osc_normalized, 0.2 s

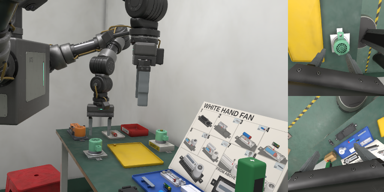R 495 -395 330, 0 0 -100, 0 100 0, 110. L 361 115 96, 0 0 -100, -99 -10 0, 64. Camera 454 -1014 414, 8 99 -13, 100 -7 6

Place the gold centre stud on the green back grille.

[0.000, 0.000, 0.000, 0.000, 0.000, 0.000, -1.00, 0.156, 0.228, -0.006, 0.000, -0.001, 0.115, 0.56]
